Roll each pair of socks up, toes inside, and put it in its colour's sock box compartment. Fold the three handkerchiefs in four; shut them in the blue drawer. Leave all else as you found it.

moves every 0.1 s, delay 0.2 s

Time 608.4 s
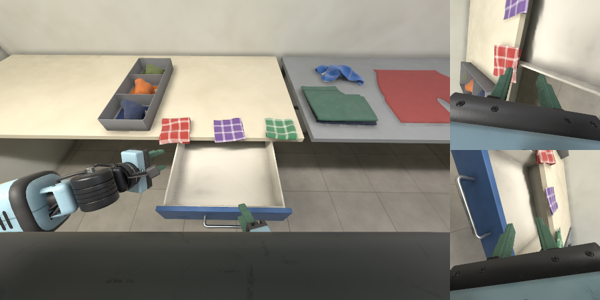C554 R513625288473544586501411546041e604608247 L449616323529562573498577436043e363570252 E500554

R508500534503501500500
R507500536503501499500
R507499538503501499500
R506499539503501499503
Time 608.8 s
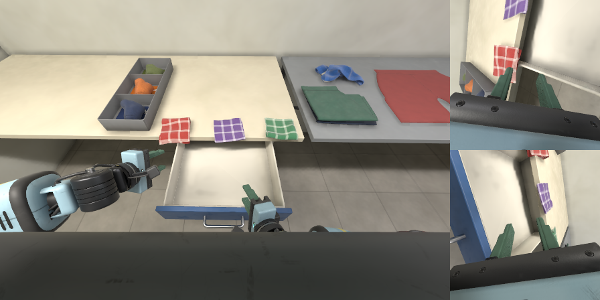C554 R516624302475542587501410544041e608603253 L449616323529562573498576436043e363570252 E500554

R505500533502501500500
R503500524501501500500e500493510
R502500512e500495507
hold
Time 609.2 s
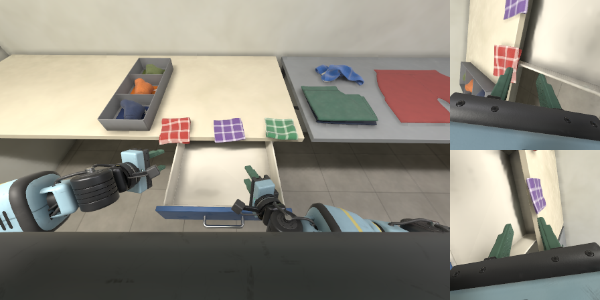C554 R519623317476540589501409541044e608600257 L449616323528562573498577436043e363570252 E500554

hold
hold
R500500500
hold
hold
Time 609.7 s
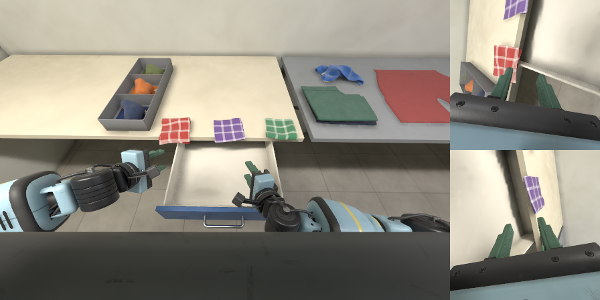C554 R519623319477540589501409541044e608599258 L449616323529562573498577436043e363570252 E500554

R500500502501500500500 L506501503502500499500
R500501505 L514502506504499499503
R501502508501501500500 L522504510505499500500
R501503511502501499500 L527505513507500501500e521523520
R501505513503501499500 L528506514508500500500
